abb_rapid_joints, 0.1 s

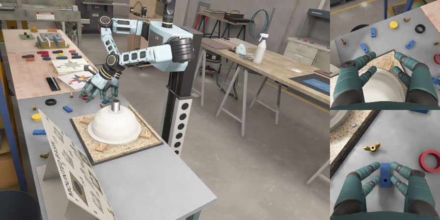R joints 95 21 -129 120 -149 48 0, 405 13 25, 43 35 -83, 63 -77 0, 20, tips 19 -18 131, 19 18 131, -19 20 131, -19 -19 131. L joints -52 121 40 116 -109 37 -42, 556 236 176, 59 -18 -79, -30 -95 0, 38, tips 18 27 131, 19 -27 131, -19 -27 131, -19 27 130. Torso joints 773. Base. Camera 701 1255 712, -43 -75 -50, -90 43 13
T_ROB_R: MoveAbsJ [94.5,21.0,-128.6,119.8,-148.6,47.7,0.0], vmax, fine, tool0;
T_ROB_R: g_MoveTo 20.2;
T_ROB_R: Set_thumb [18.6,-17.9,131.1];
T_ROB_R: Set_index [18.6,18.4,130.9];
T_ROB_R: Set_middle [-18.6,20.3,131.2];
T_ROB_R: Set_ring [-18.6,-18.7,131.0];
T_ROB_L: MoveAbsJ [-51.8,121.1,39.5,115.7,-109.4,36.9,-41.8], vmax, fine, tool0;
T_ROB_L: g_MoveTo 37.7;
T_ROB_L: Set_thumb [18.2,26.9,130.6];
T_ROB_L: Set_index [18.6,-27.0,130.8];
T_ROB_L: Set_middle [-18.6,-27.1,130.5];
T_ROB_L: Set_ring [-18.6,26.7,130.5];
Set_torso [773.4];
Set_base [0.0,0.0,0.0];

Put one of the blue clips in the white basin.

T_ROB_R: MoveAbsJ [94.6,20.9,-128.4,119.7,-148.3,47.5,-0.1], vmax, fine, tool0;
T_ROB_R: g_MoveTo 0.0;
T_ROB_R: Set_thumb [18.6,-3.0,125.1];
T_ROB_R: Set_index [18.6,-4.6,120.9];
T_ROB_R: Set_middle [-18.6,-4.7,121.2];
T_ROB_R: Set_ring [-18.6,4.3,121.0];
T_ROB_L: MoveAbsJ [-51.7,121.1,39.5,115.7,-109.3,36.9,-41.8], vmax, fine, tool0;
T_ROB_L: g_MoveTo 37.5;
T_ROB_L: Set_thumb [18.4,26.8,130.4];
T_ROB_L: Set_index [18.6,-27.1,130.8];
T_ROB_L: Set_middle [-18.6,-26.9,130.5];
T_ROB_L: Set_ring [-18.6,26.6,130.5];
